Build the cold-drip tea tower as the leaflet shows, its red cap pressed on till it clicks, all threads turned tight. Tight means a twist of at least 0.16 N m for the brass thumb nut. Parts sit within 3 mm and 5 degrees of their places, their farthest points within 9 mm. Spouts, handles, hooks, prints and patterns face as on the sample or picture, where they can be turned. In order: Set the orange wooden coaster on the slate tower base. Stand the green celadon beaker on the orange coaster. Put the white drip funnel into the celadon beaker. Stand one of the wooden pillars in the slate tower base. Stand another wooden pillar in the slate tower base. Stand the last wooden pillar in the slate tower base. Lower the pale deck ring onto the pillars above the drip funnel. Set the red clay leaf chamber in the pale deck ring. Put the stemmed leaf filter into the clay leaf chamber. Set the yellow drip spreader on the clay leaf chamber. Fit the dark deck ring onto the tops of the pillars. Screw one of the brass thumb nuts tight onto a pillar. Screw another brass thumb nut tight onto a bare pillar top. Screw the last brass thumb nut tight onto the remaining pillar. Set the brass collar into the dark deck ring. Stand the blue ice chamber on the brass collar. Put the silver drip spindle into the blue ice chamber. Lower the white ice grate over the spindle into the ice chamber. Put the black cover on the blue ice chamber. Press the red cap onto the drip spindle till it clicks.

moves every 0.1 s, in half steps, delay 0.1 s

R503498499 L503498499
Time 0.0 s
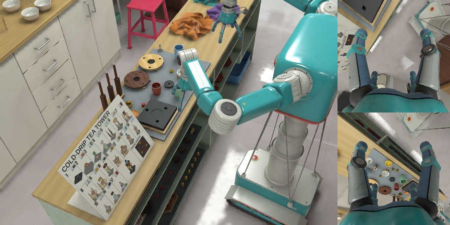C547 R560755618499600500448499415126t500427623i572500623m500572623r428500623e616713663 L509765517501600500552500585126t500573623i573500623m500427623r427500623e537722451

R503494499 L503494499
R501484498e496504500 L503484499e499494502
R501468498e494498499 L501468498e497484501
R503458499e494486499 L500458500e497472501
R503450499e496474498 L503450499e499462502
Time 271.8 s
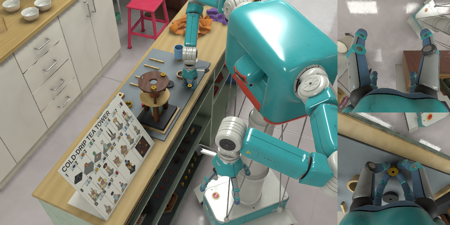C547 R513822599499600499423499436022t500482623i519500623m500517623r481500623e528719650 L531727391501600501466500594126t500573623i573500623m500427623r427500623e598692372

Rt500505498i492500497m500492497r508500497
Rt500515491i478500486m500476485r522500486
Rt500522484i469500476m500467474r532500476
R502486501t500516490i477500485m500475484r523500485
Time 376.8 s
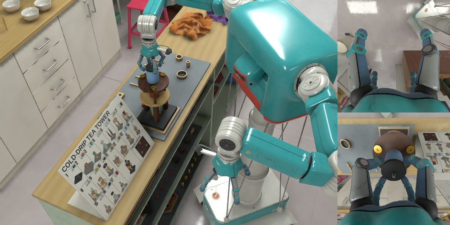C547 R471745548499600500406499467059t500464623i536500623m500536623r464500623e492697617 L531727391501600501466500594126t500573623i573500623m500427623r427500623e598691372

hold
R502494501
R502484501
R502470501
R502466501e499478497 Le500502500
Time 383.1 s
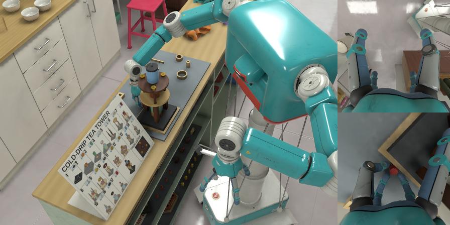C547 R452821567513598484461490409030t500478623i599500606m500522623r478500623e499734610 L531727391501600501466500594126t500573623i573500623m500427623r427500623e598691372

hold
R502498501t500507501m500492500
Rt500510500m500491500
Rt500509500m500491500
hold
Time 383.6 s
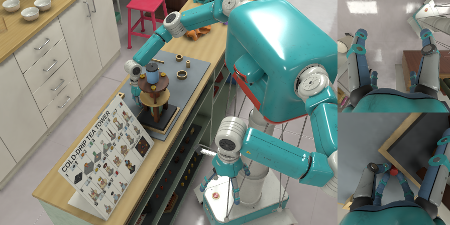C547 R452821567513598484461490409017t500485624i599500606m500516624r478500623e499734610 L531727391501600501466500594126t500573623i573500623m500427623r427500623e598691372

Rt500504500m500494499
Rt500506499m500490497
Rt500508497m500488495
Rt500509496m500485493
Rt500510494m500484492
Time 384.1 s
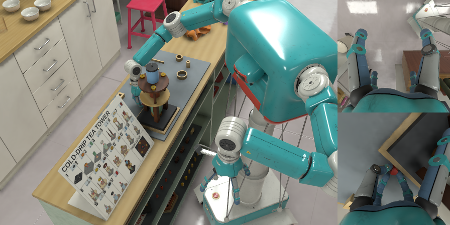C547 R452821567513598484461490409014t500487625i599500606m500515625r478500623e499734610 L531727391501600501466500594126t500573623i573500623m500427623r427500623e598691372

Rt500510492m500483491
hold
hold
hold
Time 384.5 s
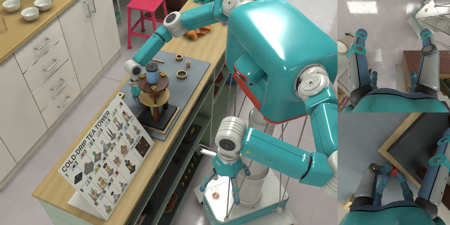C547 R452821567513598484461490409013t500488622i599500606m500514625r478500623e499734610 L531727391501600501466500594126t500573623i573500623m500427623r427500623e598691372

R500488515
R499480532
R500484555
R499492567
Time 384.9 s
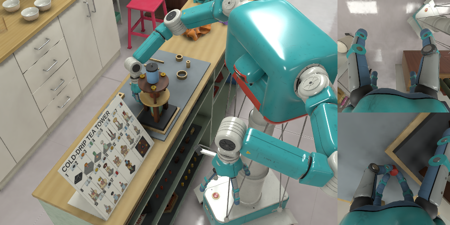C547 R452819571513598484461490409013t500488622i599500606m500514625r478500623e499733613 L531727391501600501466500594126t500573623i573500623m500427623r427500623e598691372

R500496572
R500500565
R500508541
R500512520
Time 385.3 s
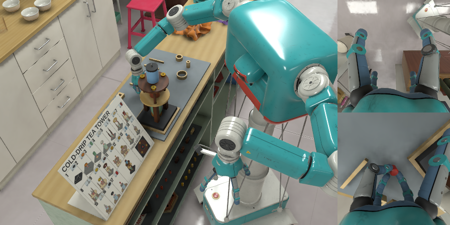C547 R452819586513598484461490409013t500488622i599500606m500514625r478500623e502731620 L531727391501600501466500594126t500573623i573500623m500427623r427500623e598691372

R502508505
R502502501
hold
hold
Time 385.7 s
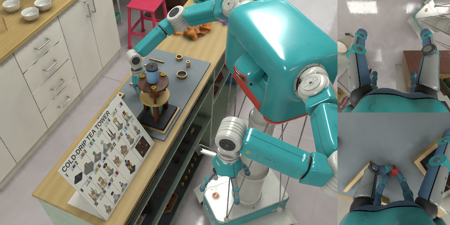C547 R452821587513598484461490409013t500488622i599500606m500514625r478500623e503733619 L531727391501600501466500594126t500573623i573500623m500427623r427500623e598691372

Rt500493501i499500501m500506501
Rt500486500i490500508m500509500
Rt500486498i483500513m500508499
Rt500491499i483500512m500508499
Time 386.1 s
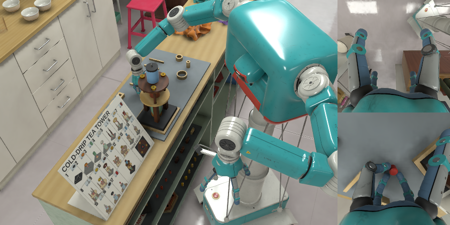C547 R452821587513598484461490409026t500479622i594500610m500519625r478500623e503733619 L531727391501600501466500594126t500573623i573500623m500427623r427500623e598691372

Rt500500501i481500511m500502499
Rt500504502i481500509
Ri480500508
Ri480500506m500499500
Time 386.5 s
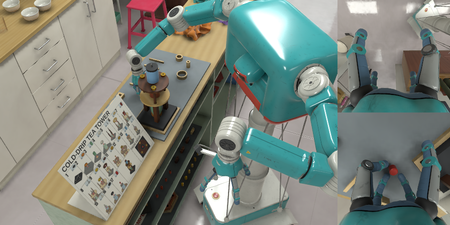C547 R452821587513598484461490409033t500477622i572500624m500523624r478500623e503733619 L531727391501600501466500594126t500573623i573500623m500427623r427500623e598691372

Ri479500505
Ri479500503
Ri479500502
Ri481500500
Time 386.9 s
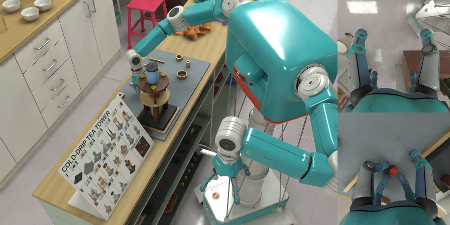C547 R452821587513598484461490409031t500478623i549500629m500522624r478500623e503733619 L531727391501600501466500594126t500573623i573500623m500427623r427500623e598691372

R502496501502500501500i485500499
R502492501505500504500i490500498
R500488500508500508500i492500498
R500486500509500508500i494500498
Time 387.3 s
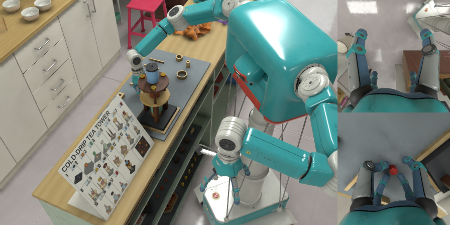C547 R452820587511598487461492408030t500478623i531500628m500522624r478500623e503732620 L531727391501600501466500594126t500573623i573500623m500427623r427500623e598691372

R503484499511500509500i494500497
R503484499510500511500i495500497
R503484499510498511500i495500497
R502486501509500508500i497500498
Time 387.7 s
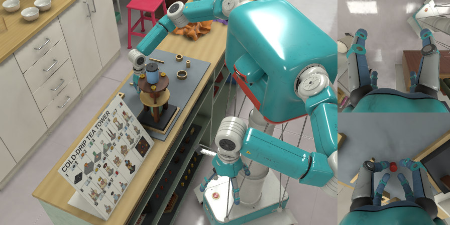C547 R452818587504600494461496408030t500478623i524500625m500522624r478500623e503729623 L531727391501600501466500594126t500573623i573500623m500427623r427500623e598691372

R503488499508500508500
R501492498504500506500i499500499
R500494500
hold
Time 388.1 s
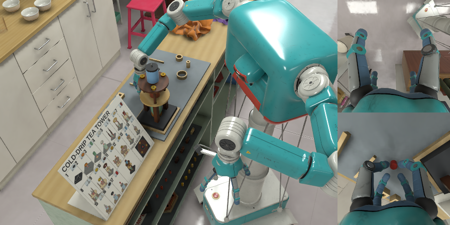C547 R452816586499600499462499408031t500478623i522500623m500522624r478500623e503727624 L531727391501600501466500594126t500573623i573500623m500427623r427500623e598691372

hold
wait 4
R504508500503500499500e493500491
R504518500
R502522501
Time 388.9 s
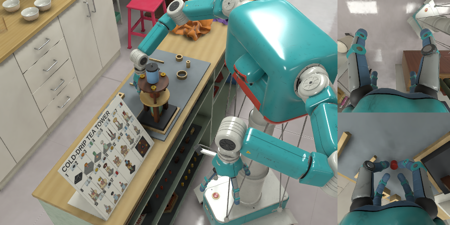C547 R452817587500600500462500408031t500478623i522500623m500522624r478500623e502727623 L531727391501600501466500594126t500573623i573500623m500427623r427500623e598691372

R502520501
R502512501
hold
hold
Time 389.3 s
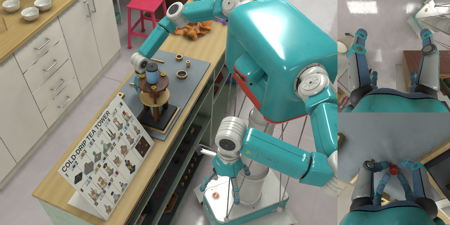C547 R452821587499600500462500408031t500478623i522500623m500522624r478500623e502729622 L531727391501600501466500594126t500573623i573500623m500427623r427500623e598691372

hold
Rt500508501i492500500m500494500r506500500
Rt500511501i490500500
Rt500506500i495500500m500494500r506500500
Rt500505499i494500499m500493499r506500499
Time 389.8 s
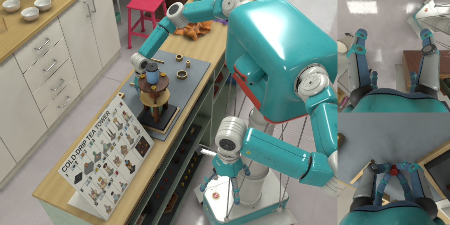C547 R452821587499600500461500408019t500486624i515500624m500518624r483500624e503729622 L531727391501600501466500594126t500573623i573500623m500427623r427500623e598691372

Rt500504498i495500498m500494498r505500498
Rt500511495i486500493m500485492r514500493
Rt500517490i478500486m500477485r522500486
Rt500517490i477500485m500476485r523500486
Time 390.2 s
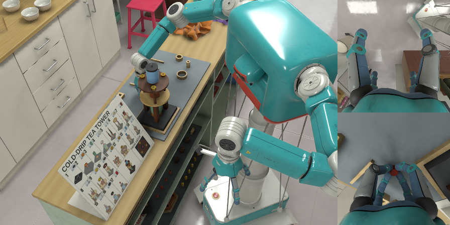C547 R452821587499600500461500408014t500488623i513500623m500515623r486500623e503729622 L531727391501600501466500594126t500573623i573500623m500427623r427500623e598691372

R502486501i478500486m500478486r521500487
R502464501r521500487
R502438501
R502414501m500477486
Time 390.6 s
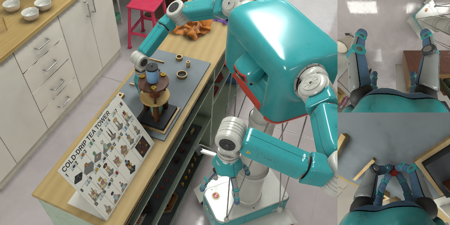C547 R452814587499600500462500408013t500488623i512500622m500514623r486500622e503725625 L531727391501600501466500594126t500573623i573500623m500427623r427500623e598691372

R500398500
R502392501501500498500
R502394501
R502394501
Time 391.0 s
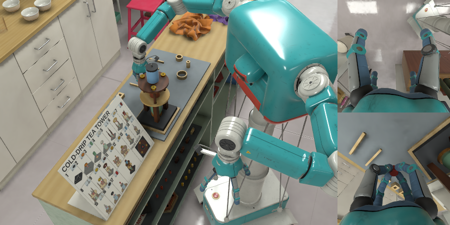C547 R453795587500600500462500408013t500488623i512500622m500514623r486500622e503716630 L531727391501600501466500594126t500573623i573500623m500427623r427500623e598691372

R503394497
R505394493
R508394486e502448510
R513398475e496450500
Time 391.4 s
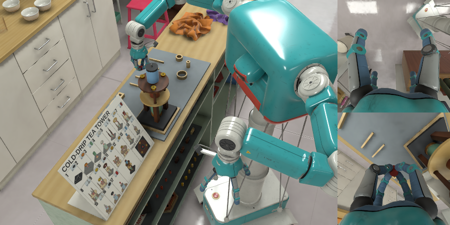C547 R454770585500600501462500408013t500488623i512500622m500514623r486500622e504702635 L531727391501600501466500594126t500573623i573500623m500427623r427500623e598691372

R518404462
R524410449
R529420438
R533430429
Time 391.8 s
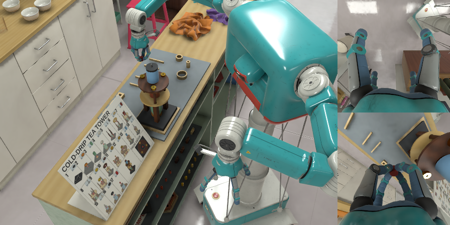C547 R458753577500600501462501408013t500488623i512500622m500514623r486500622e503696634 L531727391501600501466500594126t500573623i573500623m500427623r427500623e598691372

R535434424
R537438420
R537440420
R536442422
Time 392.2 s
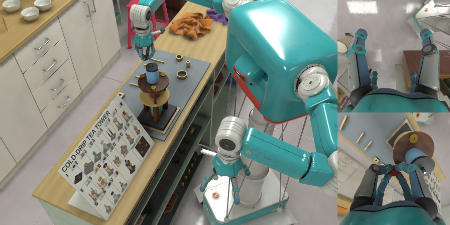C547 R465740561500600501462501408013t500488623i512500622m500514623r486500622e497693626 L531727391501600501466500594126t500573623i573500623m500427623r427500623e598691372

R530456435
R522482455
R515498476
hold
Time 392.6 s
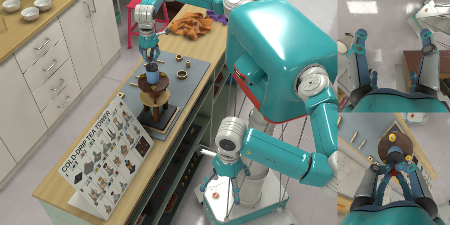C547 R470734548500600501462501408013t500488623i512500622m500514623r486500622e491692617 L531727391501600501466500594126t500573623i573500623m500427623r427500623e598691372

R503500499
hold
hold
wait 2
R502496501499502502500
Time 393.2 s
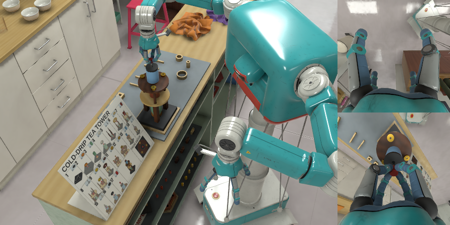C547 R471734548500600501462501408013t500488623i512500622m500514623r486500622e491692616 L531727391501600501466500594126t500573623i573500623m500427623r427500623e598691372

hold
R502498501500500500500
R502498501
hold
R502502501
R503512503499498502500
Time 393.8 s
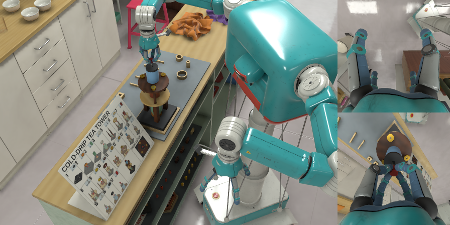C547 R471734548500600500461500408013t500488623i512500622m500514623r486500622e491692616 L531727391501600501466500594126t500573623i573500623m500427623r427500623e598691372

R503520503
R503522503497498501500
R502520501
R502520501500500500500
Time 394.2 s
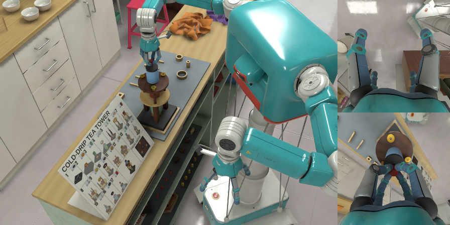C547 R471738548499600500462499407013t500488623i512500622m500514623r486500622e491694617 L531727391501600501466500594126t500573623i573500623m500427623r427500623e598691372

R502520501
R502524501t500517489m500478486
R502524501
Rt500517489i476500484m500476484r523500485
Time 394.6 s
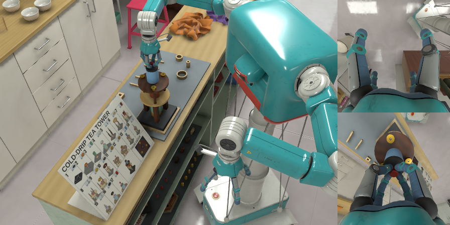C547 R471741548498600499462499407012t500489622i512500622m500514622r487500622e492695617 L531727391500600501466500594126t500573623i573500623m500427623r427500623e598691372

Rt500519488i474500482m500473482r526500483
Rt500521486i472500479m500471479r528500480
Rt500522485i471500478m500470478r529500479
hold
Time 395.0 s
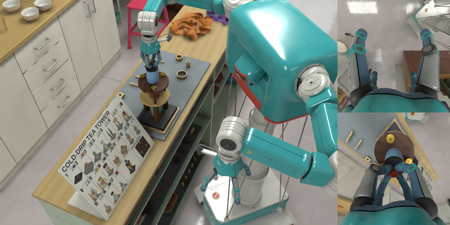C547 R471741548498600499462499407011t500489622i511500621m500514622r487500621e492695617 L531727391500600501466500594126t500573623i573500623m500427623r427500623e598691372

Ri470500478r530500478
R502522501i470500477m500469477
R502524501
R502526501
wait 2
R502512501e499498502
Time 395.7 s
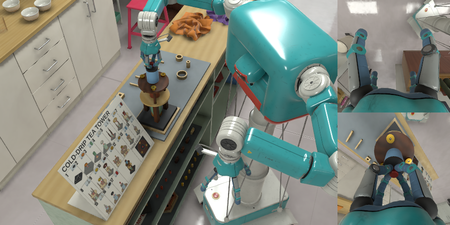C547 R471741548498600499462498407011t500489622i511500621m500513621r487500621e492696617 L531727391500600501466500594126t500573623i573500623m500427623r427500623e598691372

R502500501501500498500
R500488500
R502478501
R502478501499500502500
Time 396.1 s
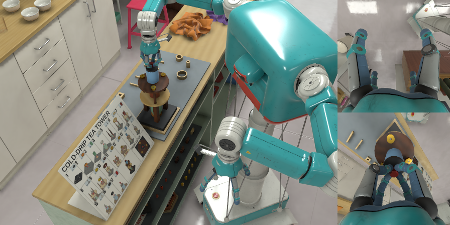C547 R471740548499600500462499407011t500489622i512500621m500514622r487500621e492694617 L531727391501600501466500594126t500573623i573500623m500427623r427500623e598691372

hold
hold
hold
hold
